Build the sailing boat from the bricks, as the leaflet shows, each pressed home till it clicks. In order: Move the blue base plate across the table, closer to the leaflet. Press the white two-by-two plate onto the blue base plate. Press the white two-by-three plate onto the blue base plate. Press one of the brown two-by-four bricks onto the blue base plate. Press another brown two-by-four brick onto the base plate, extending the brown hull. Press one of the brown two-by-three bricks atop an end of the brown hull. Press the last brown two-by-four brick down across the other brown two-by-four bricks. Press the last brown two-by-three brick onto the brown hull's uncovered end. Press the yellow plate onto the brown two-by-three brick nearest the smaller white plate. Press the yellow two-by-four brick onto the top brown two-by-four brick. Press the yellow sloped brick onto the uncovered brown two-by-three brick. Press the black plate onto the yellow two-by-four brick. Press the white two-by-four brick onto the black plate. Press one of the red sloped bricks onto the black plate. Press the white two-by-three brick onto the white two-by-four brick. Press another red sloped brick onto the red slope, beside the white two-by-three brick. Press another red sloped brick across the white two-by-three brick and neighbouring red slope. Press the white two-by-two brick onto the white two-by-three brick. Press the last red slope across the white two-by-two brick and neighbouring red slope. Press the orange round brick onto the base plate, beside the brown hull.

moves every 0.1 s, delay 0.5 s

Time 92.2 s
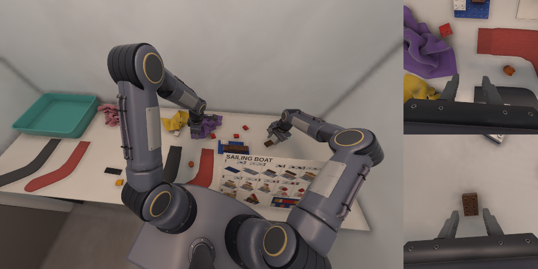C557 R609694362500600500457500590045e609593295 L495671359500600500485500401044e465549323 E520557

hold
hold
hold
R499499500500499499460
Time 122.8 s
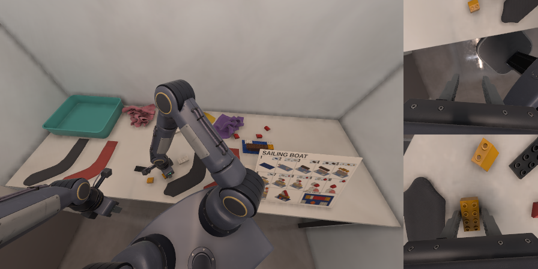C555 R453702322500600500436500577032e482571330 L416657272500600500594500465044e421534227 E467555

R501493500
R501482500
R507474501500501500500
R517472504500503500500
R530476508500505499500
R542480512500507499500
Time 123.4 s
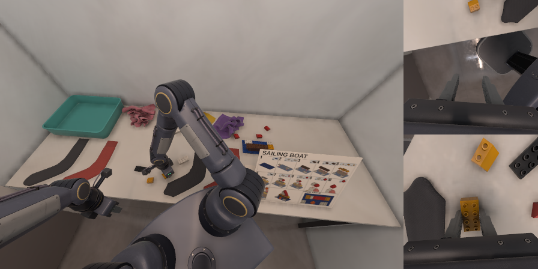C555 R453701323500600500436500577030e483571330 L416657272500600500594500465044e421534227 E467555

R549484514500508500500
R550487513500508500500
R550490513500508500500
R551491514500508500500
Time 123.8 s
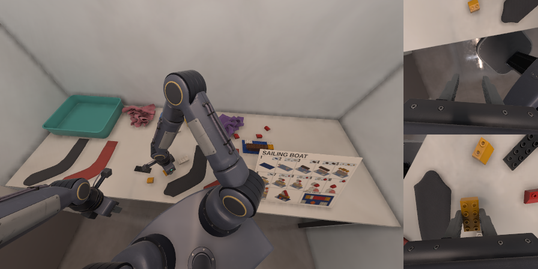C555 R460690325500600500439500580030e493561330 L416657272500600500594500465044e421534227 E467555

R550492514500508499500
R552493514500509499500
R552494514500509500500
R551495514500508500500
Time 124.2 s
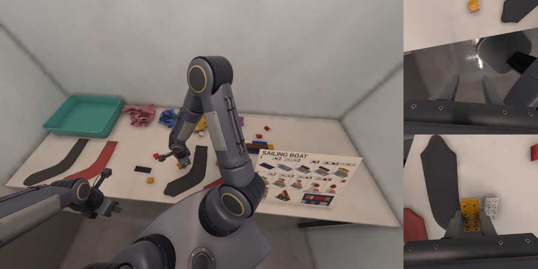C555 R481684331500600500450500587030e511553330 L416657272500600500594500465044e421534227 E467555

R552495514500508499500
R551496514500508499500
R551496514501508500500
R551497514501508500500
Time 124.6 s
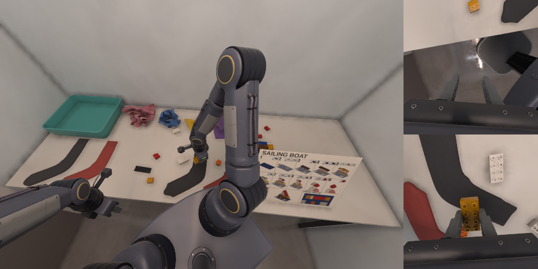C555 R503682337500600500461500592030e529549330 L415657272500600500594500465044e421534227 E467555

R551497514500508499500
R552498515500509499500
R552499514500509500500
R552499514500508500500
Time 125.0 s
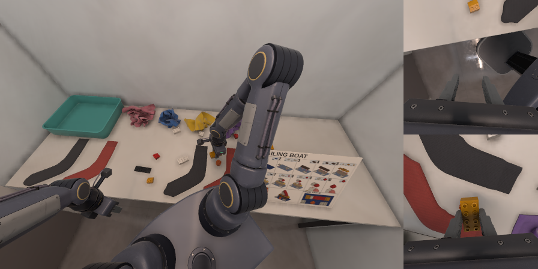C555 R526680343500600500473500596030e546548326 L415657272500600500594500465044e420534227 E467555

R553500514500508500500
R552501514501508500500
R550503513501508499500
R550505513500508499500
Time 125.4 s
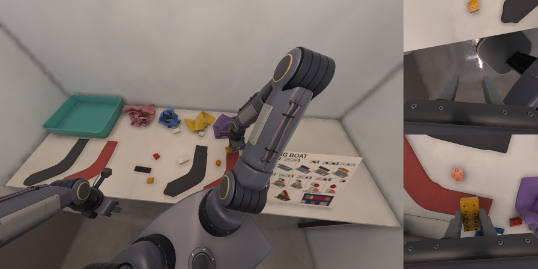C555 R548679350500600500486500599030e559549321 L415657272500600500594500465044e420534227 E467555

R548508513500508500500
R540510510500507500500
R530512507500506499500
R518514504501504499500
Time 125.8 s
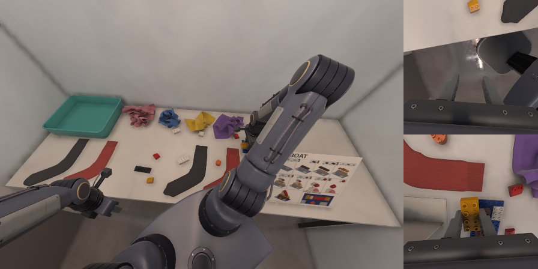C555 R570680356500600500498500600030e568552319 L415657272500600500594500465044e420534227 E467555

R508511502
R503504500
R501500499500500500500
hold
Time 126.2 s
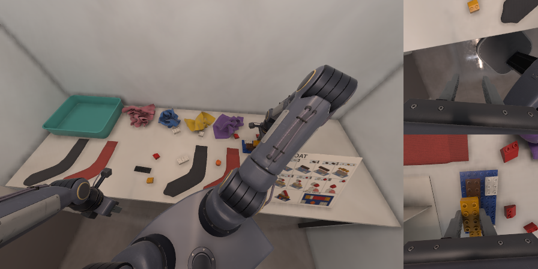C555 R588685361500600499509501600030e576560322 L415657272500600500594500465044e420534227 E467555

R499499499
hold
hold
R498498498
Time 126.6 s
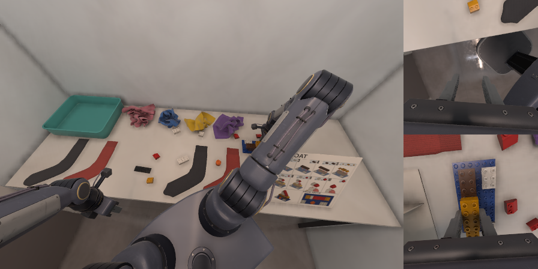C555 R591688362500600500510500599030e578562323 L415657272500600500594500465044e420534227 E467555

hold
hold
hold
R499502499
R499505500
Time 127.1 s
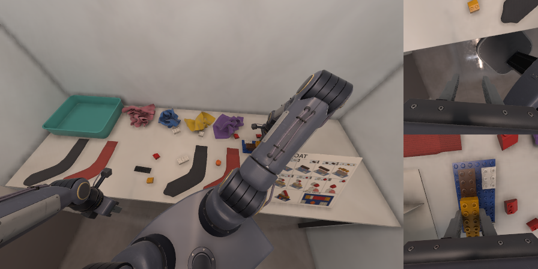C555 R590688362500600500510500599030e577562323 L415657272500600500594500465044e420534227 E467555

R499505500
R499503499
R499503497
R499503497
R499508497
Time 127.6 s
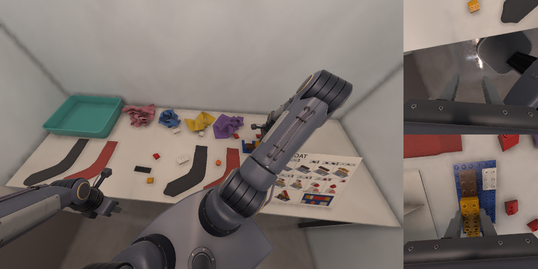C555 R590689362500600500510500599030e578563324 L415657272500600500594500465044e420534227 E467555

R499513497
R499514497
R499511497
R499504498
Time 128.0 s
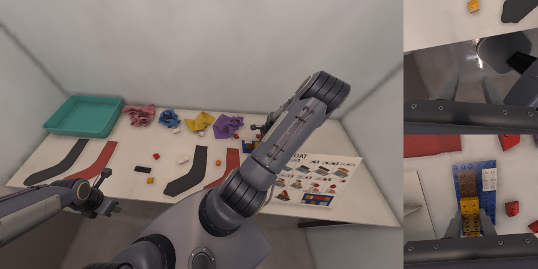C555 R590690362500600500510500599030e578564324 L415657272500600500594500465044e420534228 E467555

R500498498
R500497498
hold
hold
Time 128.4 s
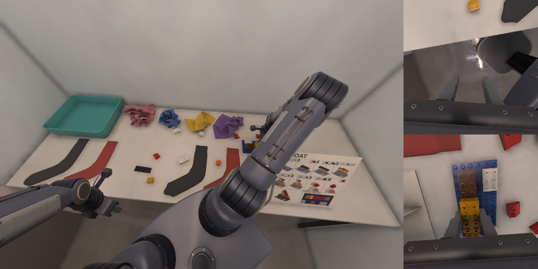C555 R590692362501600500510500599031e578565326 L415657272500600500594500465044e420534228 E467555

hold
hold
hold
R500499499
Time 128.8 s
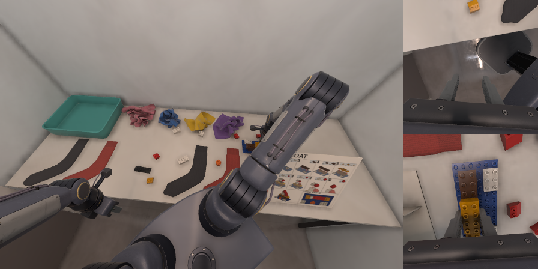C555 R590691362500600500510500599031e578564325 L415657272500600500594500465044e420534227 E467555

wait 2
R500498499
R500497499
R500498499
R500501499
R500502499
R500502499
R499502498
R499504498
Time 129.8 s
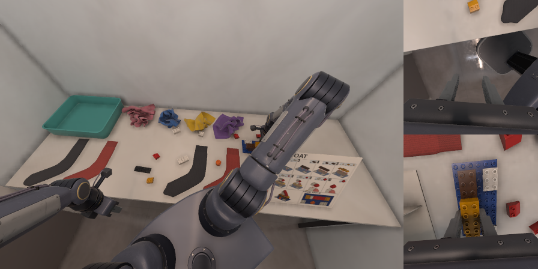C555 R590691362500600500510500599031e578564325 L415657272500600500594500465044e420534227 E467555

R499509497
R499513497
R499514497
hold
